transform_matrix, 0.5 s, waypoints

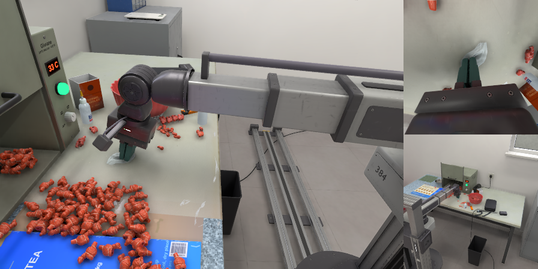R 724 -92 775, 26 -4 -97, 96 -14 26, 2. Camera 547 382 1148, 0 -84 -55, -100 -3 5
matrix: 0.148 0.955 0.256 0.724 0.989 -0.142 -0.041 -0.092 -0.003 0.259 -0.966 0.775; gripper: 0.002

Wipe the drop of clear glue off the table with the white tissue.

matrix: 0.154 0.955 0.255 0.720 0.988 -0.150 -0.037 -0.105 0.003 0.257 -0.966 0.775; gripper: 0.005
